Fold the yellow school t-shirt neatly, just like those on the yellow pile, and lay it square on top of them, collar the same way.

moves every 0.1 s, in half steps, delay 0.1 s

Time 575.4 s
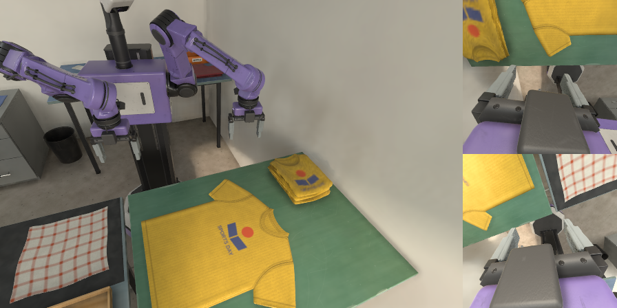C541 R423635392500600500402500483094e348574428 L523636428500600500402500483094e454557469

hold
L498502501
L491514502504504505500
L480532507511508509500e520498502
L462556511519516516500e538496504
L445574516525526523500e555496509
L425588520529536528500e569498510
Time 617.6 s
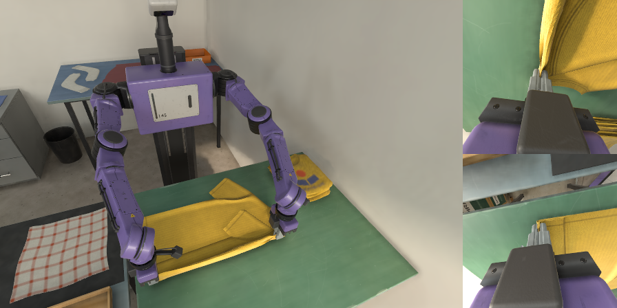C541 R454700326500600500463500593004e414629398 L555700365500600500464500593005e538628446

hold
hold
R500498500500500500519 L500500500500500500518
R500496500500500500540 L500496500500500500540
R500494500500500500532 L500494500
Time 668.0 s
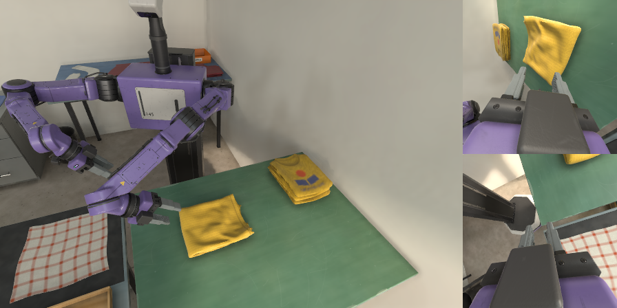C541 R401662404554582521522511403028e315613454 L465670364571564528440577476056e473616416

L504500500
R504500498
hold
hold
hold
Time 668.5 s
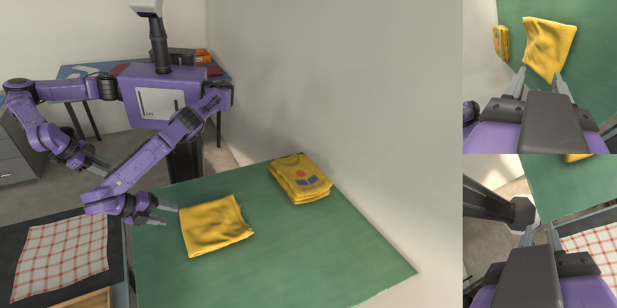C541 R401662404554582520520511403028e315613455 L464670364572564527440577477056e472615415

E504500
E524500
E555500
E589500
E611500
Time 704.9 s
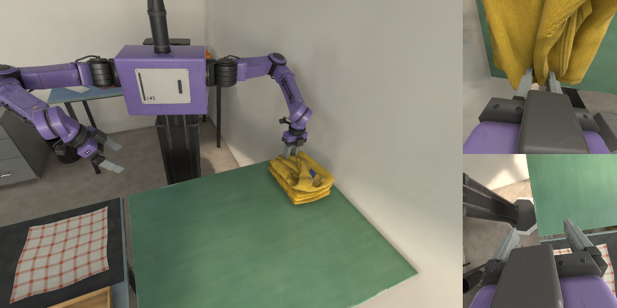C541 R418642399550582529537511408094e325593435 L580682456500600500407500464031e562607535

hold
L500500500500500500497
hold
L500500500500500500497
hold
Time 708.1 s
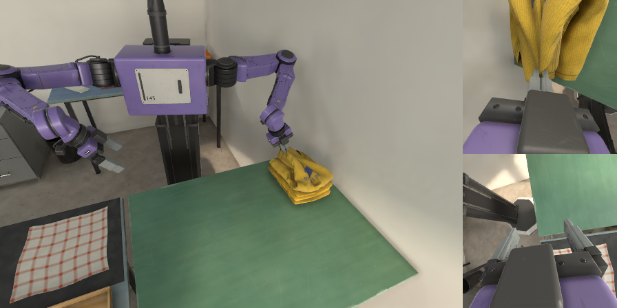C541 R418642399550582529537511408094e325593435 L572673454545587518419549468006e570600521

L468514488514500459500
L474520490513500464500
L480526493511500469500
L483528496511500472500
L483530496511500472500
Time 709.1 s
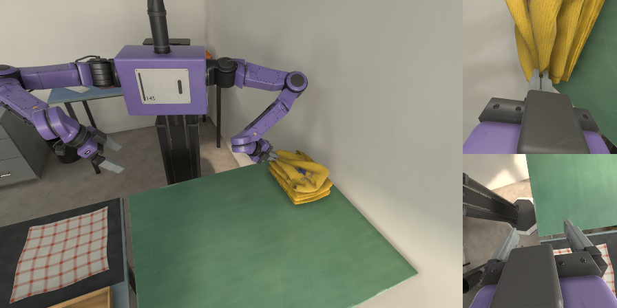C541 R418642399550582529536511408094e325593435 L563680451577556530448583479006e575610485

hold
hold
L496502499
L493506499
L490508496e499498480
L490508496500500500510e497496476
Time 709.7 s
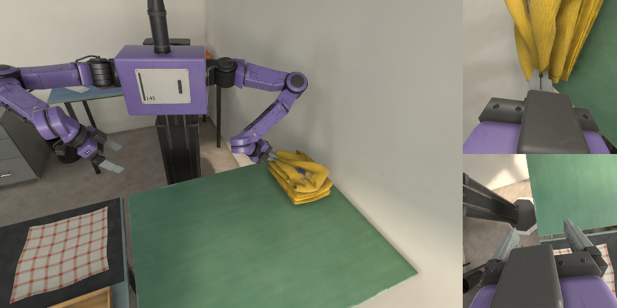C541 R418642399550582529537511408094e325593435 L563681451577556530448583480006e575610483

L491502495
L494498498500500500515
L493494499
L491492498499500502507
L490490496
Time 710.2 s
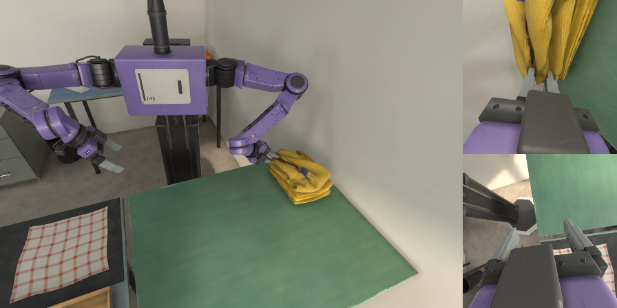C541 R418642399550582529537511408094e325593435 L561681450577556530448583480023e575609480

L488488495499500504500e498488490
L478482492498500506500e501484490
L468474488496500510500e499476483
L458468484494500513500e497476482
L456464483494500516500e499472486
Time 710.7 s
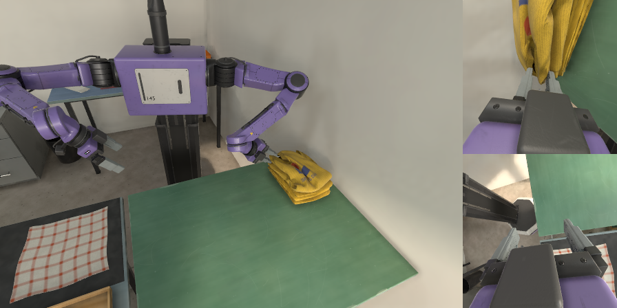C541 R418642399550582529537511408094e325593435 L558678449575559529445581479030e575607478

L461458484494500519500e502478504
L468454488493500523500e508482528
L474450490490500526500e509488548
L477448490488500529500
L477446490488500529500
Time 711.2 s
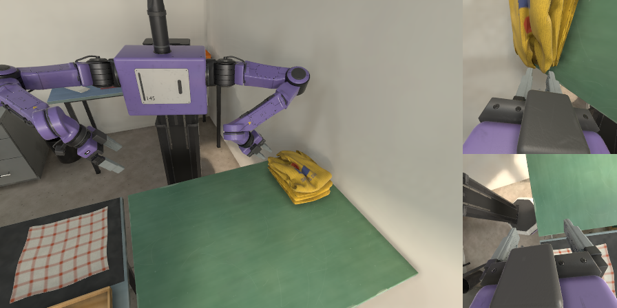C541 R418642399550582529537511408094e325593435 L550670446567570526435571475030e575602481

L478450489489498528500
L485464490494498519500
L491480492496498510500
hold
hold
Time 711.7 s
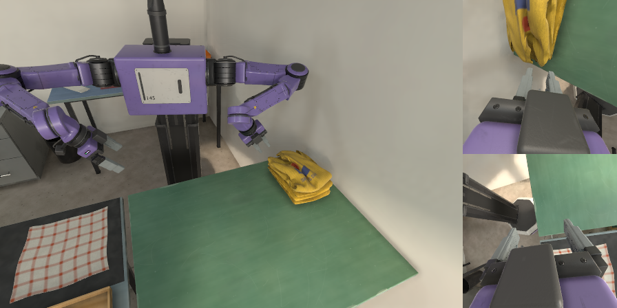C541 R418642399550582529537511408094e325593435 L546661444554582521424558470030e576602490

hold
hold
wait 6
L495500469499510507500
L492502440498520514500
L487502414499528520500
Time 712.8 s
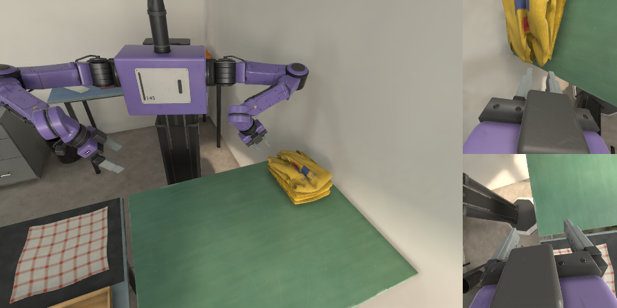C541 R418642399550582529537511408094e325593435 L546661443553582521423557470030e576602489

L485504405499530523500
L483502403497532524500
L485502402497532524500
L483502403496532523500
L483502403496532523500
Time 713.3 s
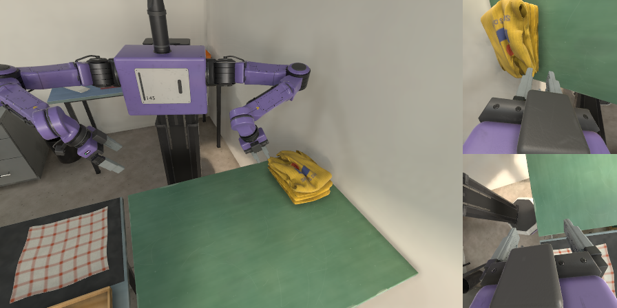C541 R418642399550582529536511408094e325593435 L543662425544589511412545487030e575599480

L483502403496532523500
L483500403497532524500
L483500403497532524500e490498462
L483500403497532524500e489502461
L482502405496532523500e487506460
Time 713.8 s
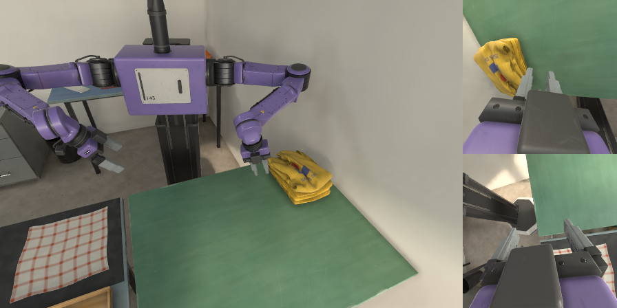C541 R418642399550582529536511408094e325593435 L540662406530595502405530506030e573596471

L484502409496530523500
L488500434497522516500
L493500462
hold
hold
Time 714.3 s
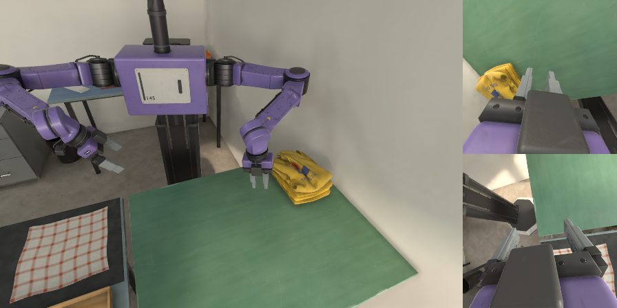C541 R418642399550582529536511408094e325593435 L537662390518598497404518523030e570597464

L499500502499500502500
hold
hold
L525500529499490502500
L549500559500478503500
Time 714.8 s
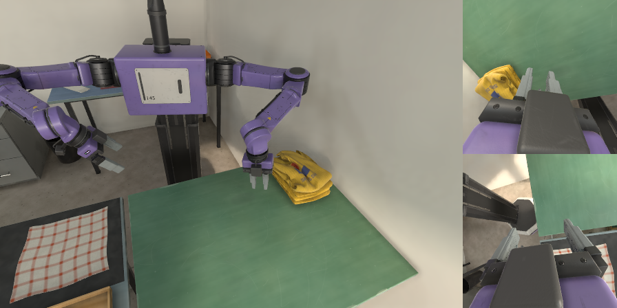C541 R418642399550582529537511408094e325593435 L537662390517599496404517523030e570597464

L572500584499468504500
L579500595500464506500
L580500597500464506500
L579500595500462506500
L577500594500462506500
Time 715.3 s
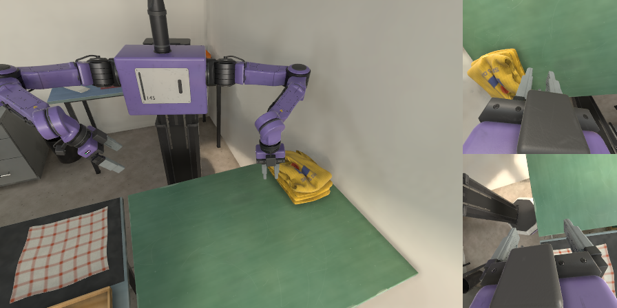C541 R418642399550582529537511408094e325593435 L549662405515599498401515504030e575600482

L579500595502462504500
L580500597502464504500
L580500597502464504500
L579500595500464506500
L577502594500464506500e473516595
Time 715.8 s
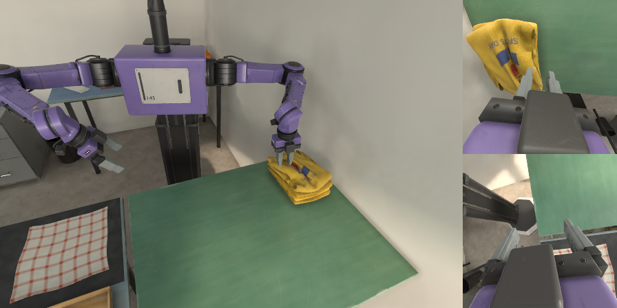C541 R418642399550582529537511408094e325593435 L565662423511599501403511479030e575605505

L567508590502474504500e469514590
L557514587
L547520583
L541522584
L540524582
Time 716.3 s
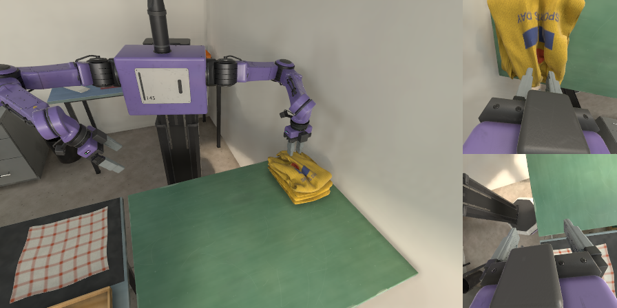C541 R418642399550582529537511408094e325593435 L578664441508600503407508464030e569609523

L538522581
L538524581
L536522577
L525516556
L515508532
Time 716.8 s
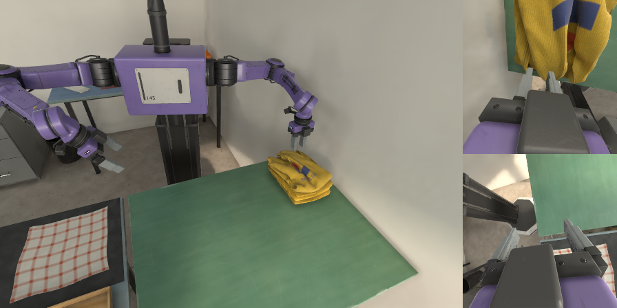C541 R418642399550582529537511408094e325593435 L586669457508600503407508464030e560613537

hold
hold
hold
hold
L492504503499486502500e495506506
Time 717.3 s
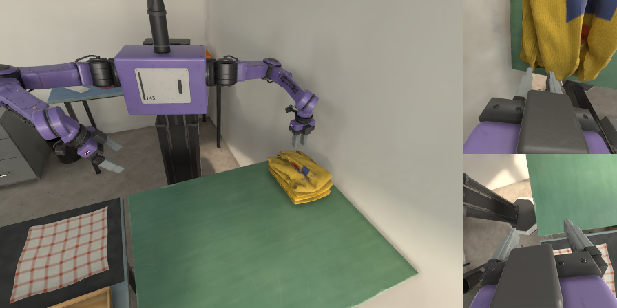C541 R418642399550582529537511408094e325593435 L588670461508600503407509464030e558613539

L483510507497472503500
L476514509496460505500
L474516509495456506500
L472516508495456506500
L471516509496456507500
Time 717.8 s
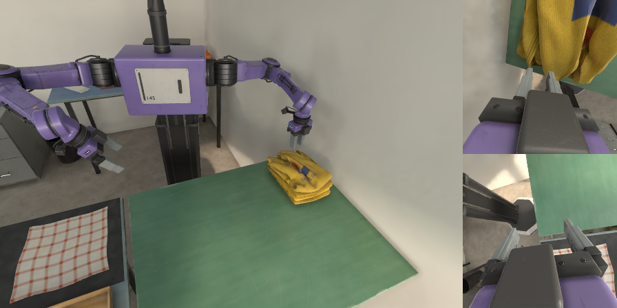C541 R418642399550582529537511408094e325593435 L585671462506600503415506448030e556614541

L474514509496456507500e487500515
L475516510496460507500
L482524505496470505500
L489536504
L496544502
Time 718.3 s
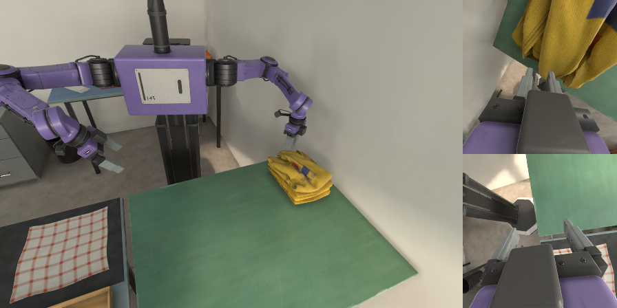C541 R418642399550582529537511408094e325593435 L580675464501600500433501426030e554613543

L500548500
L500548500
L500546500e498518496
L500532500
L500518500
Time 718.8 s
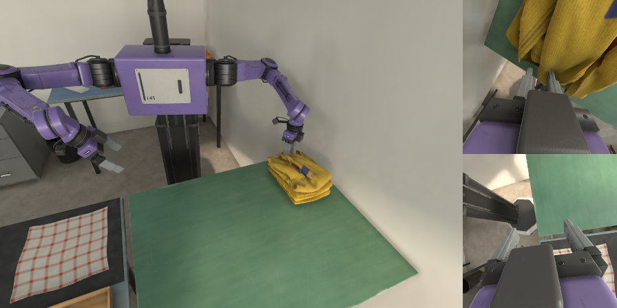C541 R418642399550582529537511408094e325593435 L579684464500600500435500424030e554615543

hold
hold
hold
L500504500493500508500
L500506500485500514500e484506515
L500508500477500520500e481500518
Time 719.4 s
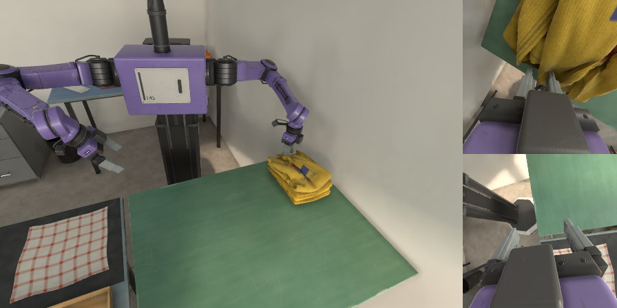C541 R418642399550582529537511408094e325593435 L579686464500600499435499424030e553617543

L500510500476500521500e483492520
L500510500475500523500e487482518
L500510500476500521497e491480513
L500508497481500515500e496482507
L498506496489500509497e502478504
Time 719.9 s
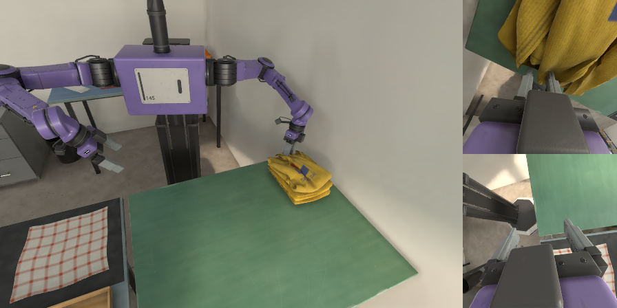C541 R417642399550582529537511408094e325593435 L579687464486598483437478426028e550615546

L497504495
L495502493499500502497e510480495
L495502490e510484495
L494500489500500500497e509490492
L494500489
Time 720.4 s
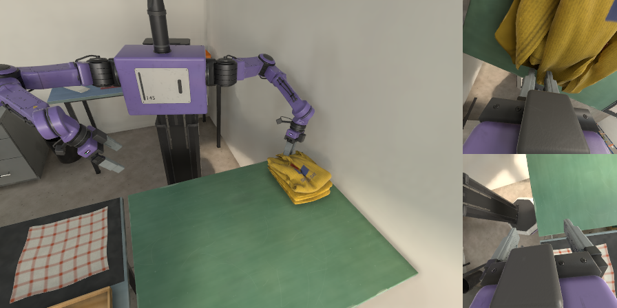C541 R418642399550582529537511408094e325593435 L579687464482596479438472427022e551611547

L494500492500500500497
L495502493
L495502493500500500497
L497502495
L497502497500500500497
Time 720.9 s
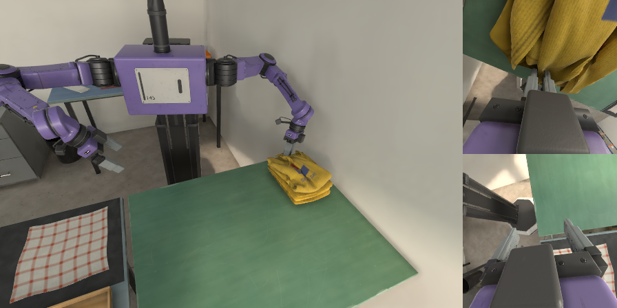C541 R418642399550582529537511408094e325593435 L578687462482596479438473427013e552611546

L498502499
L500502500500500500497
hold
L502502501500500500497
hold
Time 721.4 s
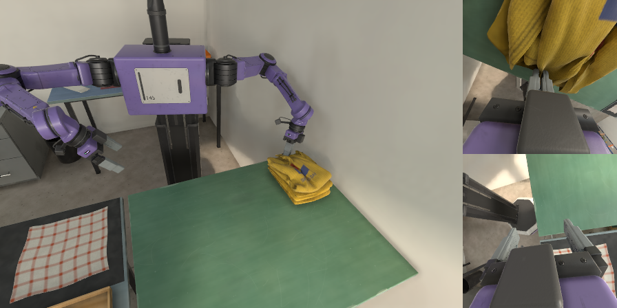C541 R418642399550582529536511408094e325593435 L577687462483596479438473427007e552611546

hold
L502502501502500501500
L505492504509502502500
L506480505516504503508
L508470507520506504500
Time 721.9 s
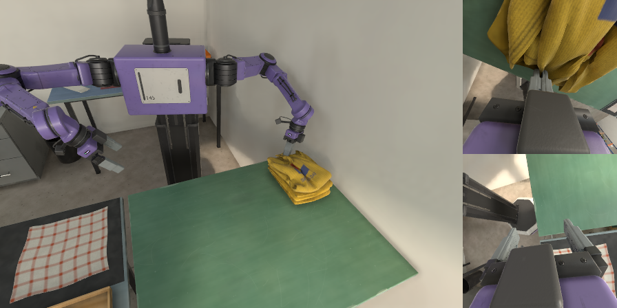C541 R418642399550582529537511408094e325593435 L577686462482596480437473427005e552610546

L508466507521506503500
L512470511517508499500
L518476513511510494500
L522482514505514491500
L525484514502514489500
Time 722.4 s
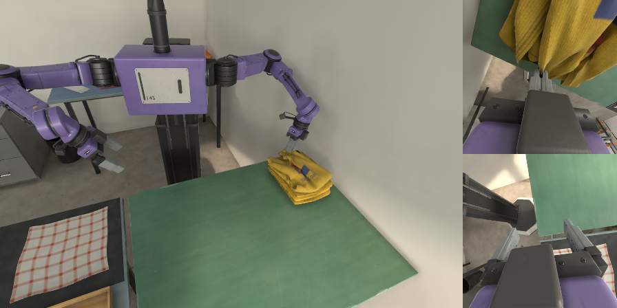C541 R418642399550582529537511408094e325593435 L580680464481598492434482428005e556605542

L525484514503514487500
L526486512503514487500
L528490514505516486500e496504505
L530496511506518484500
L532498512504520483500
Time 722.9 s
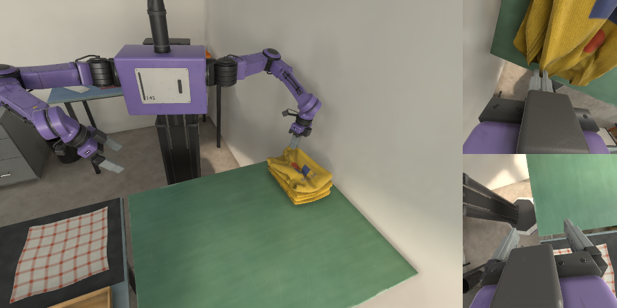C541 R418642399550582529537511408094e325593435 L585678467489599496425489435005e556604543

L532500509506522481500
L531500511506522481500
L529498509507520482500
L522498508505514488500
hold
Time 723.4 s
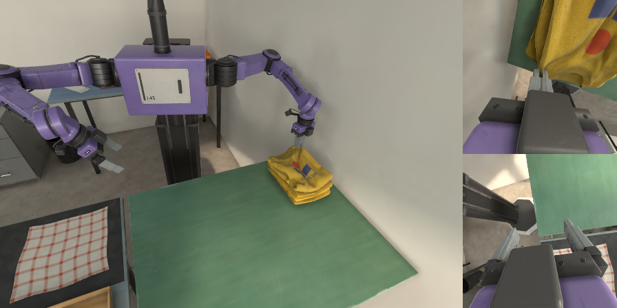C541 R418642399550582529537511408094e325593435 L591677469501600501416502446005e556605543

hold
hold
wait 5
L506502500501504496500
L513504498502506491500
L517506499505508488500
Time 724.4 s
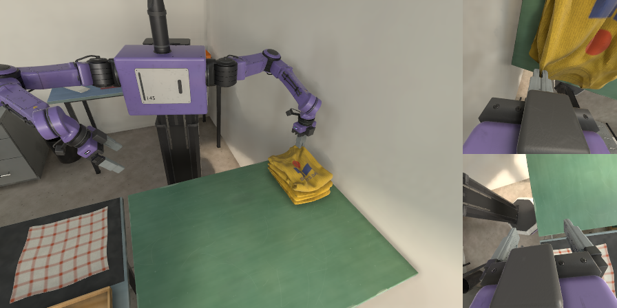C541 R418642399550582529537511408094e325593435 L593677469504600502414504448005e556605543

L520506499505508488500
L520506499505508488500
L520506499505508488500
L518508497505508491500
L517508496504508493500
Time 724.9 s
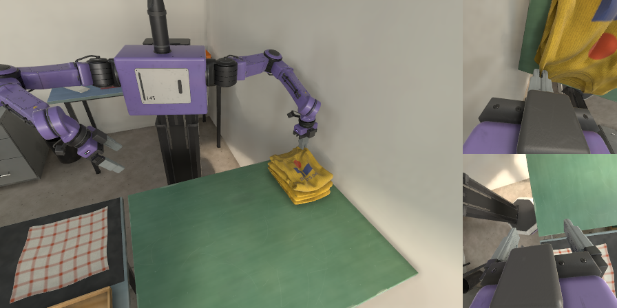C541 R418642399550582529537511408094e325593435 L596679469512599504412512454005e557605541

L515510495504508495500
L514510493503508497500
L512510495503508497500
L514510496501508496500
hold
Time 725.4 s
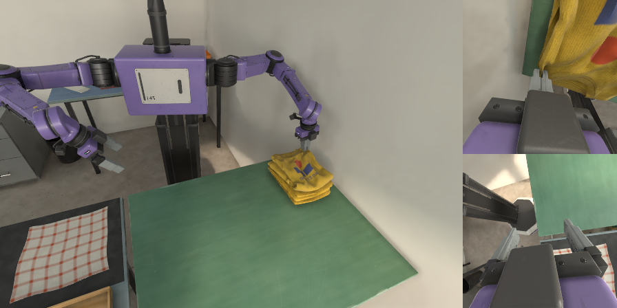C541 R418642399550582529537511408094e325593435 L599681468515599506410516459005e559605539

hold
L501500498501502498500
hold
L500500500
hold
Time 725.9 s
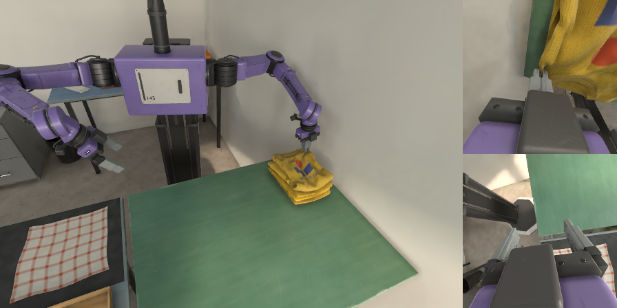C541 R418642399550582529537511408094e325593435 L600681467516598506410518461005e560605538

L500502500
L501506498
L501508496500502500500
L501510496
L501508496500504500510
L501506498500502500503
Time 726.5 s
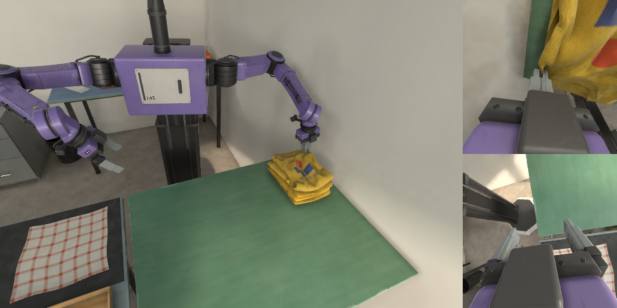C541 R418642399550582529537511408094e325593435 L600683467516598506409518462005e560605538

L503502500500502500497
hold
hold
L500500500500500500497
hold
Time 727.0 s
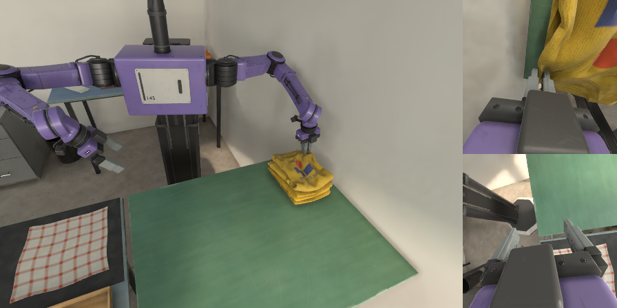C541 R418642399550582529537511408094e325593435 L601683467517598506409518463009e560606537

L500500500500500500504
hold
hold
L500500500500500500505
hold
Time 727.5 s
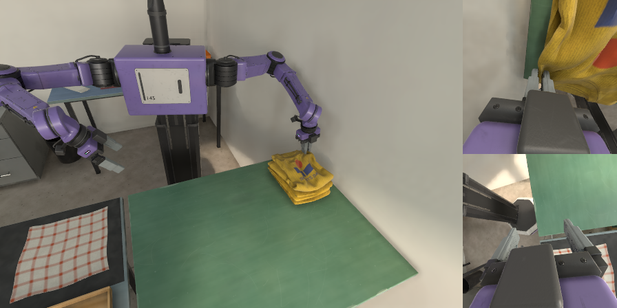C541 R418642399550582529537511408094e325593435 L601683467516598506409518463016e560606537

L500496500500500500503
L500490500
L500486500500498500503e496506505
L500484500e496506505
L501484498e499502502
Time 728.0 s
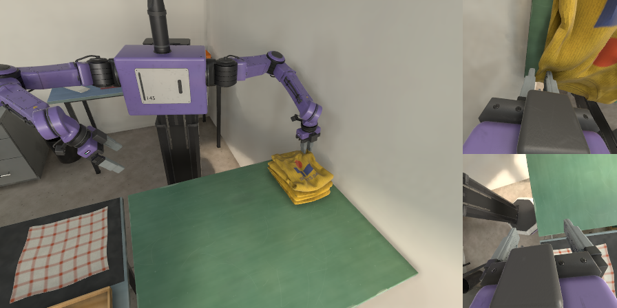C541 R418642399550582529537511408094e325593435 L601682467516598506409518462022e560605538

L503484500
L503478497500502500506
L500468494
L499458489502504501500
L498452487
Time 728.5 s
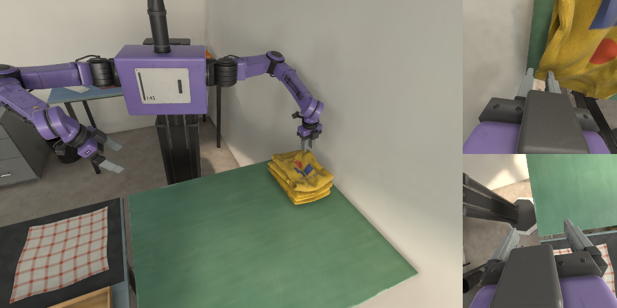C541 R418642399550582529537511408094e325593435 L601677466516598506409517463028e560605538

L499454480502502501508
L502458470
L504464459500500500505
L505468454
L504474461
